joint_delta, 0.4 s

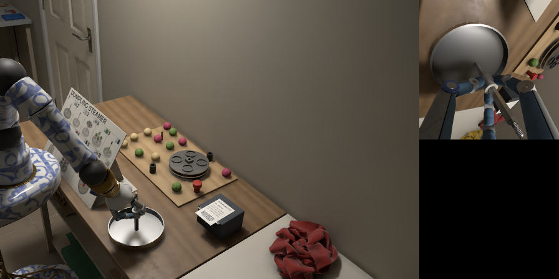R joints 97 32 30 119 34 27 -102, 318 -375 952, 52 1 -85, 85 1 52, 22, tips 0 -18 145, 17 8 146, -18 9 147. Torso joints 577. Base. Camera -181 -1222 1861, 58 62 -53, 77 -64 9

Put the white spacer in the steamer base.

R503512503500502491491485t500503499i495498498m504496498 B500500500
